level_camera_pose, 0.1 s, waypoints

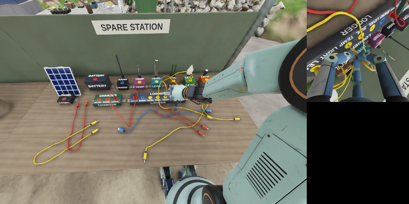R 89 493 425, -51 64 57, -47 -76 44, 8, tips 0 -18 147, 8 3 144, -9 2 144. Base. Head -3 54. Camera 582, 0 81 58, 100 0 0
R522623356449564557453424544008t500500500i500500500m500500500 B500500500 E500500

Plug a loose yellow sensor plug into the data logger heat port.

R522625358449564557453424544000i490498495m511499495 E500499
